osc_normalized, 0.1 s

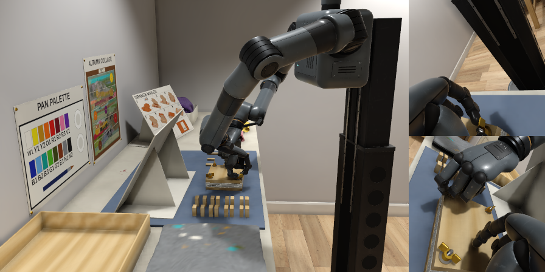R 373 -111 62, 3 4 -100, 64 76 5, 49, tips 16 2 123, 28 90 125, 6 44 75, -13 41 67. L 372 35 58, 1 -2 -100, 84 54 0, 5, tips 24 -30 108, 25 -60 110, 6 -44 68, -13 -40 60. Base. Camera 595 1338 557, -8 -96 -26, -100 9 -2

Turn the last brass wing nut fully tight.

[0.000, 0.000, 0.000, 0.000, 0.000, 0.000, -0.04, 0.000, 0.000, 0.000, 0.000, 0.000, 0.000, 0.000, 0.000, 0.000, 0.000, 0.000, 0.000, 0.004, -0.001, 0.000, 0.008, -0.001, 0.019, 1.00, 0.006, 0.019, 0.013, 0.000, -0.018, 0.013, 0.000, 0.000, 0.000, 0.000, 0.000, 0.000, 0.000, 0.000, 0.000]
